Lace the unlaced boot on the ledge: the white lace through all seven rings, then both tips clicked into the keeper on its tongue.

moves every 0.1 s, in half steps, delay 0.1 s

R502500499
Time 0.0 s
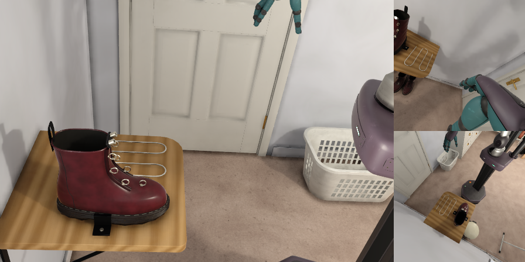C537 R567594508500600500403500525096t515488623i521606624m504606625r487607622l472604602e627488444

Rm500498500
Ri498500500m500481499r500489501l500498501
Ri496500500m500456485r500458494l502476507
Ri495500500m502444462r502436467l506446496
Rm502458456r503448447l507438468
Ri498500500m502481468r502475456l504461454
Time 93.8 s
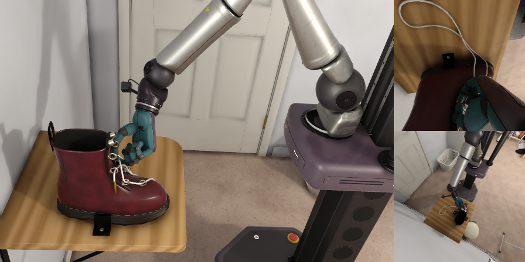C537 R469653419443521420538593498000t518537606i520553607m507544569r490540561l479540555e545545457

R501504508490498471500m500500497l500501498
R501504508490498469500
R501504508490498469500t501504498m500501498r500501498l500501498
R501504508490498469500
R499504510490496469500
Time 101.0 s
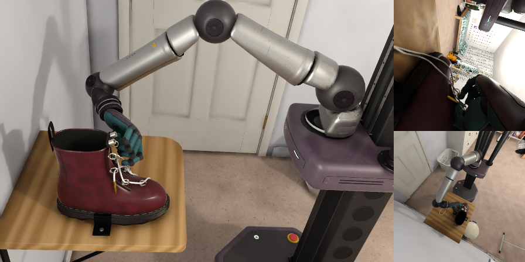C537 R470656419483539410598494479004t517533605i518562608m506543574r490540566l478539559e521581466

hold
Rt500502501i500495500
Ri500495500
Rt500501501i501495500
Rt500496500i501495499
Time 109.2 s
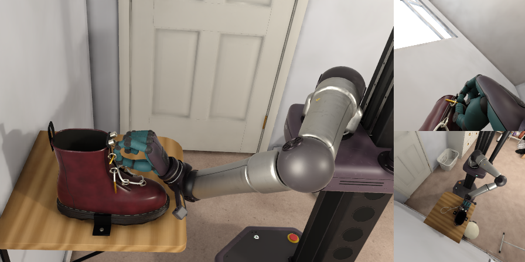C537 R469638411401490494511402485000t517537606i519552608m506544567r490542560l478540554e562610378

Rr500500499
Rt501504499
hold
Rt501502499i500500499m500500501r500500501l501500501
Rt500498500i499505500m500500502r500500503l500500502
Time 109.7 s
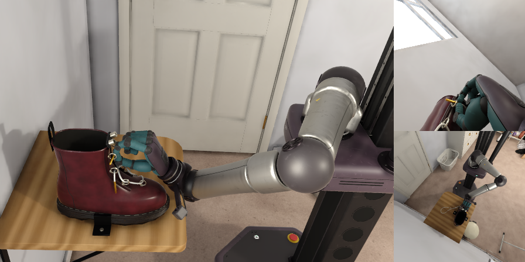C537 R469638410401490493511402485000t517537606i519552608m506544567r490542559l478540554e562610378

Rt500496500i499509500r500500504l500500503
Rt501496500i499509500m500500502l500500503
Ri499509501m500500502
Rt500498500i499504500m500500502r500500502
Rt500499500m500500502l500499501
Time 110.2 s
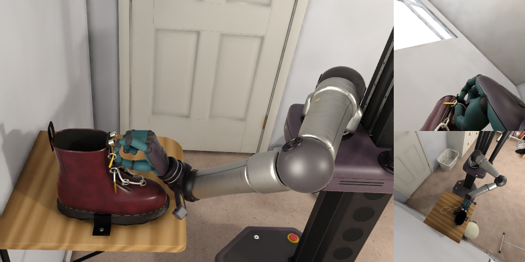C537 R469638410401490493511402485003t518534606i518560607m506544569r490542563l478540558e562610378

Ri500502501m500500502r500499501
R502500502i500501501m500500502r500499501
R502502502m500500502l501500501
R504502502m500500502r500499501
R504504502i500500501
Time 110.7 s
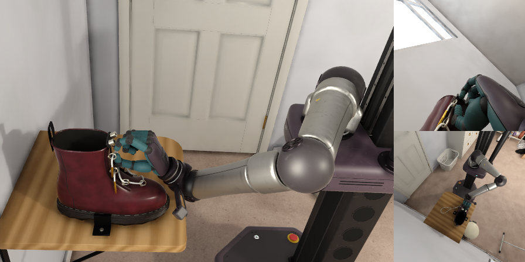C537 R469639410401490493511402485006t518532606i518562608m506544573r490541565l478539559e562610378

hold
R506502502i500499500
R514500503
R524500504i500499499
R530500504e521506487
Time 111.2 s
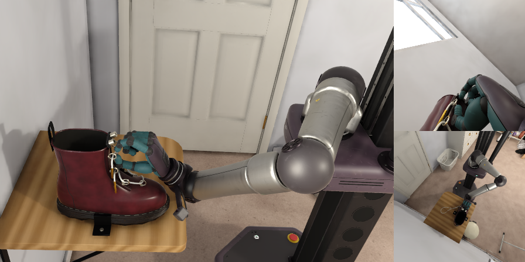C537 R470639410401490493511402485006t518532606i518562608m506544574r490540566l479539560e563610378

R532500504e527512486
R524500504e525514488
R514500503e514506493
hold
hold
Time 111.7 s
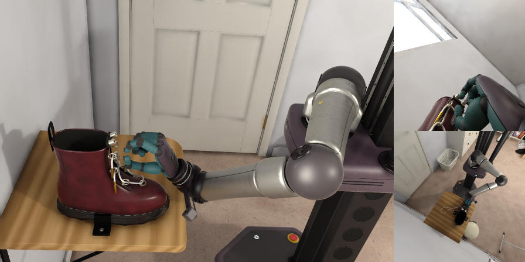C537 R475640411401490493511402485005t518532606i518562608m506544574r490540566l479539560e567612376

hold
R504502498508510495500
R503508492517520491500
R505514484529536480500
R505518480536550472500
R502518476540558461500
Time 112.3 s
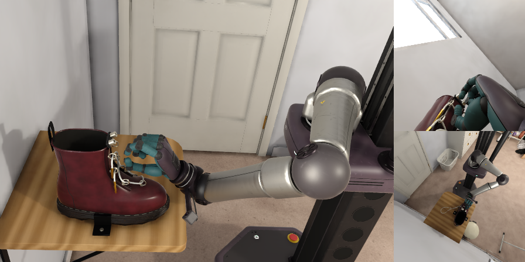C537 R475641410400495502505403477005t518532606i518562608m506544574r490540566l479539560e570609375

R500518476541562453500
R497518478541564447500
R493518480538564443500
R491520481540560441500
R489520481540556439500
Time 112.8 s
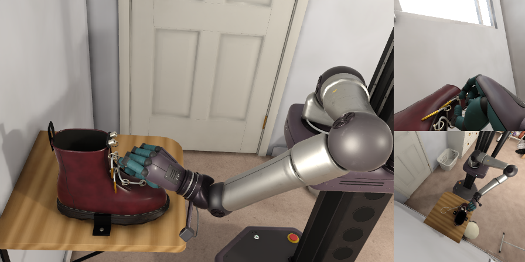C537 R475646407412518545462417459005t518532606i518562608m506544574r490540566l479539560e580589375

R489520481544552435500
R487520483546548433500
R487522483548540431500
R489524483548532431500
R491522485542522435500
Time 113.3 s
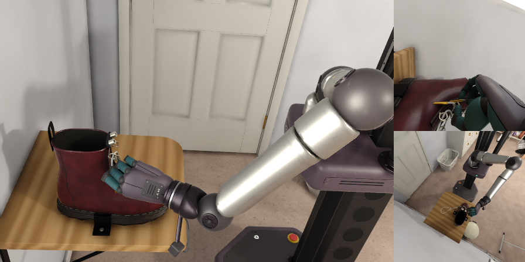C537 R473651405446530579419456462005t518532606i518562608m506544574r490540566l479539560e576574382

R495520486536514442500e456484527
R495514490529508450500e463490522
R497512492521506461500
R500508496514504473500
hold
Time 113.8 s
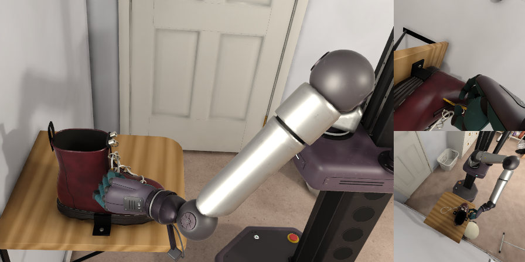C537 R473655402467526591406499466005t518532606i518562608m506544574r490540566l479539560e568570387

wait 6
R500498504
hold
hold
R501498510490498497500
R497498516480498493500
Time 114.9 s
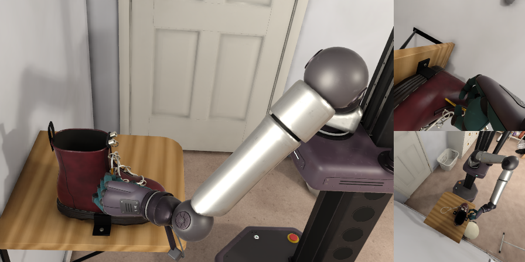C537 R472656402469525592406506467005t518532606i518562608m506544574r490540566l479539560e566570388

R495496522469496490500
R494496526467496490500
R492500527471496492500
R494506526
R495506520490498497500
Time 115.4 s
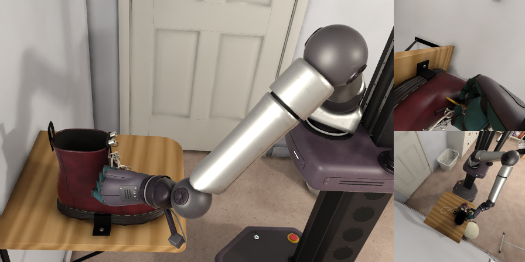C537 R471656405469540586407506464005t518532606i518562608m506544574r490540566l479539560e565562394

hold
hold
hold
hold
Rt499499501
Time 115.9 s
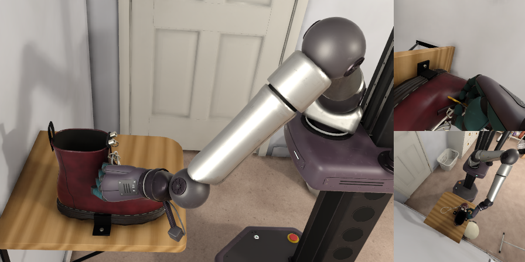C537 R470657408469546583407505463005t518533606i518562607m506544574r490540566l479539560e564561396

Rt499503501i500496501
hold
Rt500503500i501495500
Rt500502500i500495500
Rt500502500i500495500
Rt500497500i500496500
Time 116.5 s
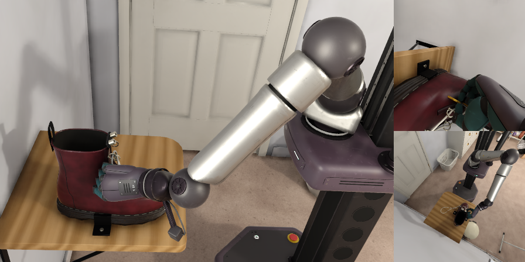C537 R470657408469546583407505463000t517536606i519557608m506544574r490540566l479539560e564561396

Rt500498500i500499500
Rt500502498i500497498m500500499r500500499l500500499
Rm500500497r500500497l500500497
Ri500498499
Rm500500497r500500497
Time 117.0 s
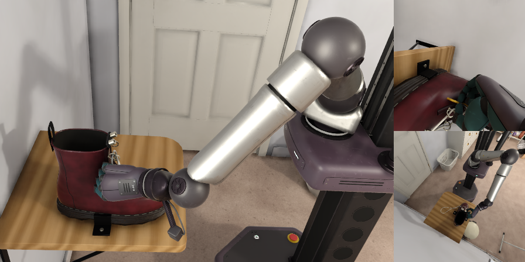C537 R470657408469546583407505463000t517536606i519553607m507544573r490540565l479539559e564561396

Rm500500497r500501498l500501498
R508494495502498500500
R517484483506494500500r500501498
R534476476514480499500e539484489
R553472479528460500500
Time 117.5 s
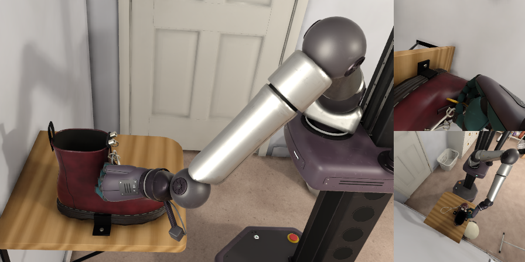C537 R471657408469545584407505462000t517536606i519553607m507544569r490541562l479540556e565560396

R569472487542444499500
R580472495554436502500
R584474499562434504500
R584474499565434508500m500500499
R576476501567434510500i501497499l500500499
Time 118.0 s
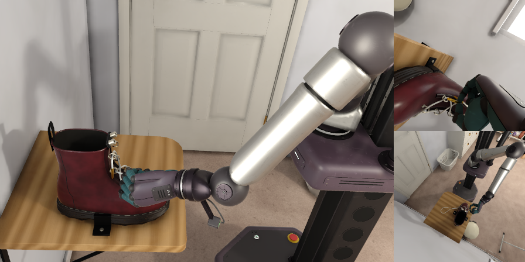C537 R481651404444525579423517439000t517536606i519553607m507544569r491541561l479540555e579556393

R565476506569436512500t501503500m500500498r499501499
R543482511571438507500t501503499r499501498l500500498
R513486517572442505500t501504499i500496498m500500498
R486488525574446501500m500501498r500501498l500501498
R466492528578450497500m500501498r500501498
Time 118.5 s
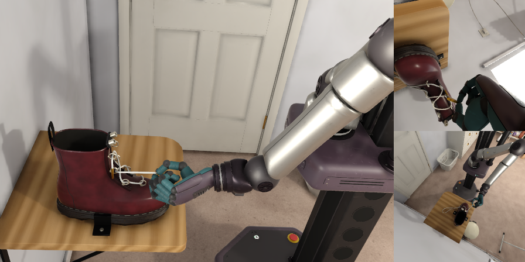C537 R492645403414490549452547426000t518537606i520553608m507544567r490542559l478541554e589556390

R456492531582454493500t501504498m500501498
R452492531584458491500l501500499
R452490531586462490500r500500499
R452490531588466492500
R454490529582472495500
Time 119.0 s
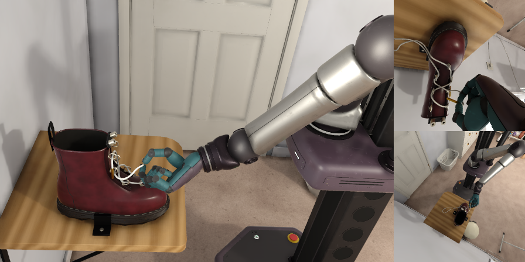C537 R484643407403477505477586455000t518537606i519552608m507545564r490543557l478541552e584556391

R458490525572476497500
R459488517552482499500
R459490511532488500500
R464490504
R476494504
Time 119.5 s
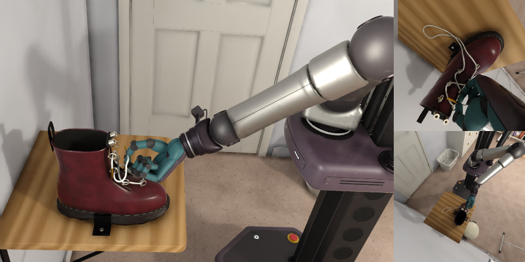C537 R475641410404483479484599494000t518537606i519552608m507545564r490542557l479541552e581557391

R490496501502500500500
R498498502
hold
hold
R502498498
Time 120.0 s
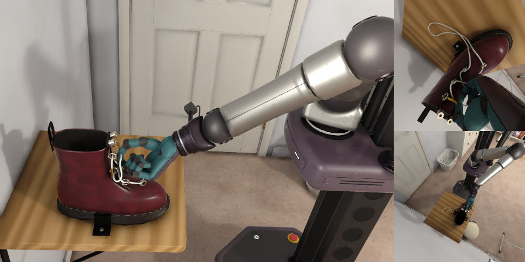C537 R472641410404484478484599497000t518537606i519552608m507545564r490542557l479541552e580557391

R502498494496498500500
R502496494486492499500
R502492498474484496500
R498490504466478494500
R498490506463476492500e431464573
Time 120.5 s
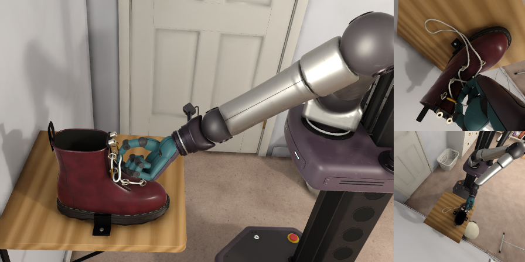C537 R471640409404483476485598491000t518537606i519552608m507545564r490542557l479541552e577555394

R498492504472480496500e445476554
hold
hold
R502498502
hold
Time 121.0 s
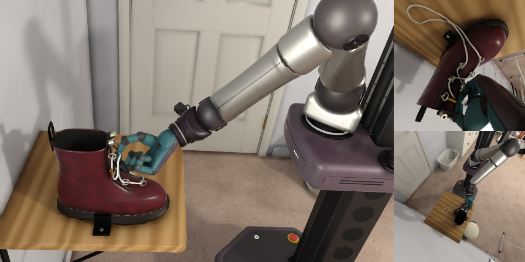C537 R471639409407481469489596473000t518537606i519552608m507545564r490542557l479541552e568551403

hold
hold
R500500506500502498500
R501500508
R499500512500506498500
R497500514500510496500
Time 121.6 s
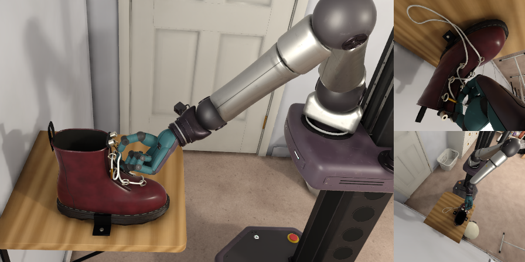C537 R471639410407481468490596473000t518537606i519552608m507545564r490542557l479541552e568551403

R495500514498518494500
R495500514498522494500
R495500514497526492500
R493498516497528492500
R493498514497528492500
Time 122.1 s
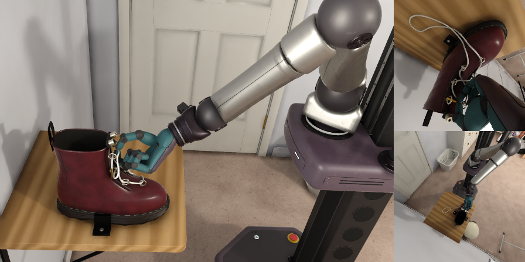C537 R470640412404484477490596473000t518537606i519552608m507545564r490542557l479541552e570550403

R493498514495528492500
R497498510498520494500
hold
hold
hold
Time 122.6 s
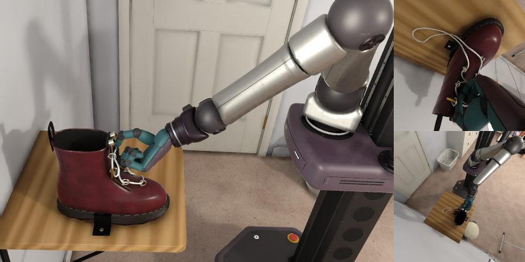C537 R468640415401489495490596473000t518537606i519552608m507545564r490542557l479541552e573549401

hold
Ri501496498
Rt500502499i500499498m500500502r500499502l500500501
Rt500498500i500505500m500497504r500497504l501497503
Rt500496501i499508500m499499509r500499505l500499504
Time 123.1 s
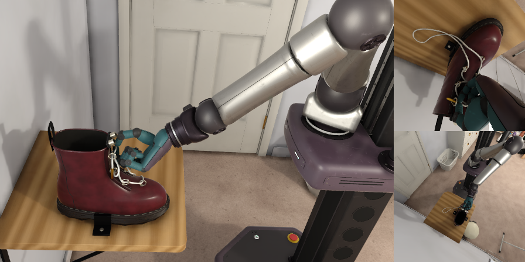C537 R468640416401489496491596473000t518537606i519552608m507545564r490542557l479541552e574549401

Rt500495501i499508500r500499504l500499504
Rm500500505l500500503
Rt500499500i500502500m500500502r500500502
Rm500500501r500500502l500500502
Rr500500502
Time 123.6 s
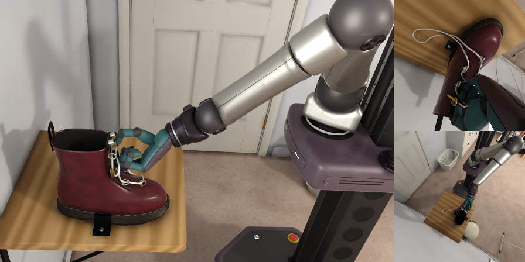C537 R468640416401489496490596473005t518533606i518562608m506543573r490540563l479539557e574549401

R502500502r500500502l500500502
Rr500500502
R504500502
hold
hold
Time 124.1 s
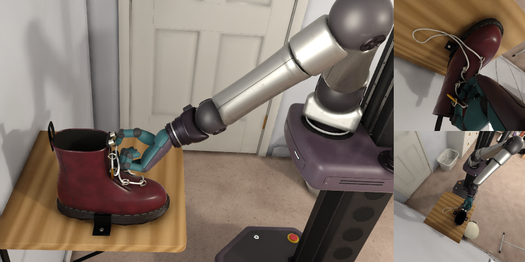C537 R468640416401489496491596473005t518533606i518562608m506543574r490540566l478539559e574550401

R506498504
R514500503
R524500502
R530502504
R532500504
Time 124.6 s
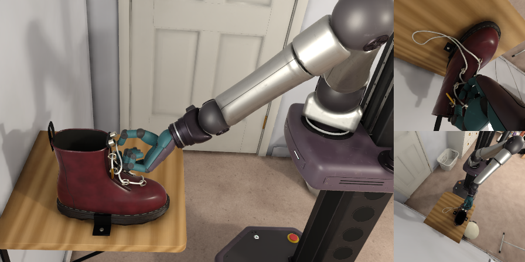C537 R471641416401489496491596473005t518533606i518562608m506543574r490540566l478539559e575549401

R524500502
hold
hold
hold
hold
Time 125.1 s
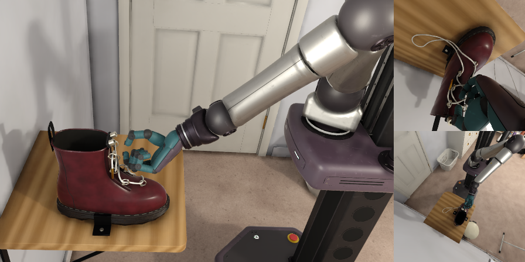C537 R474641416401489496490596473005t518533606i518562608m506543574r490540566l478539559e577549400

R504500498488502493500
R506500494473504484500
R505500486452510475500
R507498480436518472500
R506500474424530479500
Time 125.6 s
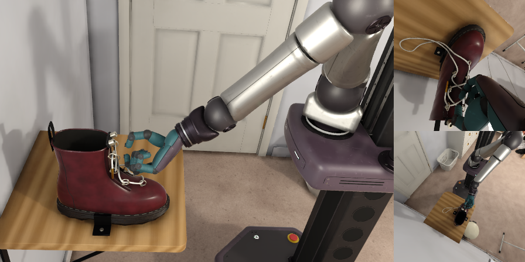C537 R474641415400495499496592462005t518533606i518562608m506543574r490540566l478539559e575545406

R506500470419540489500
R504504470422548503500
R500504470425554515500
R496506472429560525500
R494504474434564532500e509564415
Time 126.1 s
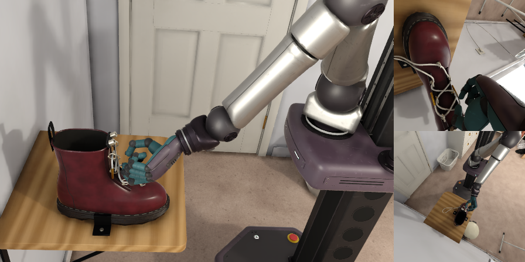C537 R475643409404507528481557420005t518533606i518562608m506543574r490540566l478539559e573543410

R494504476438566536500
R493504478440568536500
R491506479444572532500
R489508481448576527500
R487510481457576515500
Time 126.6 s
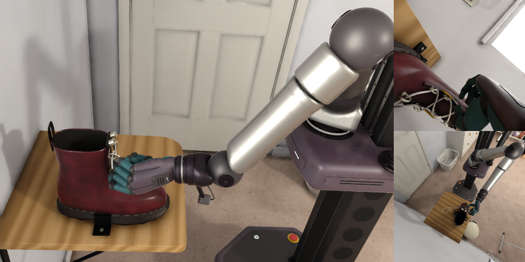C537 R473643405425507566436513425005t518533606i518562608m506543574r490540566l478539559e574556395

R487512483466572504500
R489510487478562493500
R491510489485548489500
R495506492491532489500
hold
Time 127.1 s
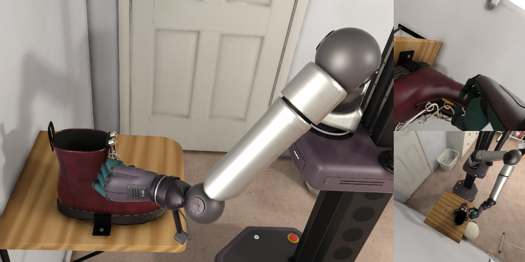C537 R471646403459520589409500458005t518533606i518562608m506543574r490540566l478539559e570563391

hold
hold
hold
hold
R495502514498510496500t500499500
R490506527495520492500
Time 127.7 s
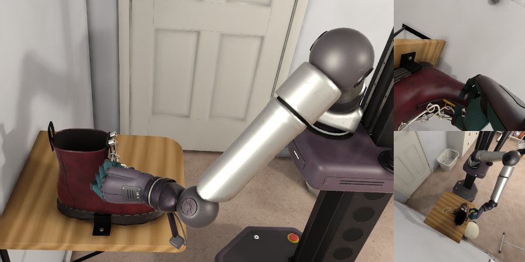C537 R471646402464522591407502463005t518533606i518562608m506543574r490540566l478539559e567563392

R484510535493522492500
R486510535495518492500
R492506527
R497502516498506498500
hold
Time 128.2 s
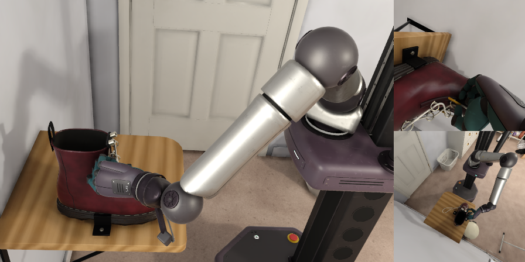C537 R469648408476526593404506474005t518532606i518562608m506543574r490540566l478539559e562564394

hold
Rt500500501
hold
hold
R500498506t500504501i500495500
R501498508
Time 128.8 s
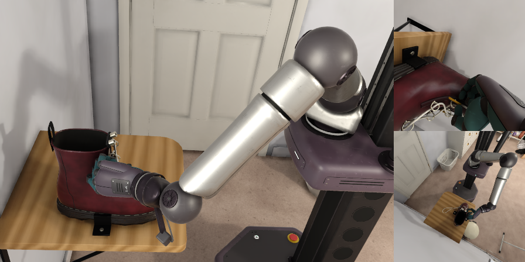C537 R469648408477527593404506474005t517532606i518562608m506543574r490540566l478539559e562564394

Ri500495500
Rt500502500i500495500
Ri500495500
Rt500497500i500495500
Rt500496501i500496500
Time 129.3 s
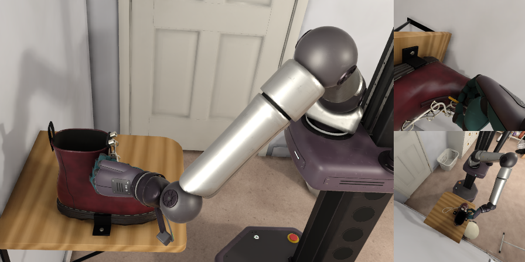C537 R469648408477527593404506474000t517537606i519554608m506543574r490540566l478539559e562564394

R501500508t501500500i500499499
Rt501503499i501498498m500500498r500500498l501500499
Rt501504499m500500497r500500497l501500497
Rm500500497
R502498502t501503500i500498500m500500497r500500497
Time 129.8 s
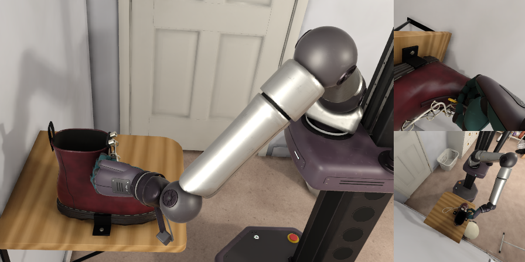C537 R469648408477527593404505474000t517537604i520552606m506544571r490540564l479539558e562564394

R509488487500498498500m500500497r500500497l501500498
R522470472500494496500m500500497l501500498
R543440459500486494500m500500497r500500497l500500498
R567410454497476492500t500502500m500500497r500501498l500501498
R583390454499468492500m500501499e590394554
